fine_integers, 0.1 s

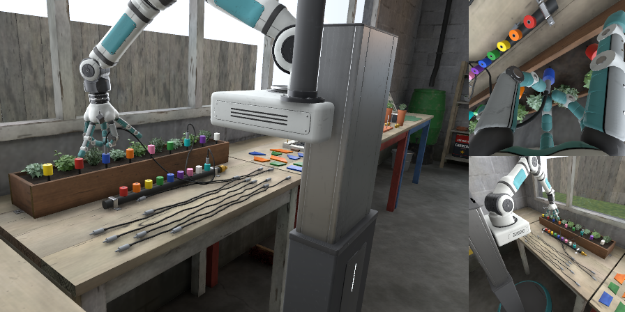R 637 201 171, 3 -12 -99, 100 6 2, 17, tips 0 -16 133, 110 -35 132, 9 13 133, -10 13 133, -113 -37 129. Base. Camera -385 826 455, 59 -77 -25, -78 -62 5
63749,20058,17132,20891,22103,-1000,1660,0,-1593,13278,11011,-3543,13180,939,1329,13266,-992,1343,13292,-11261,-3655,12930,0,0,0

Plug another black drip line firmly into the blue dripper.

63799,20124,17496,22027,22284,-82,1656,0,-1566,13285,11222,-3650,12968,923,1331,13272,-954,1297,13288,-11255,-3644,12939,-7,0,0
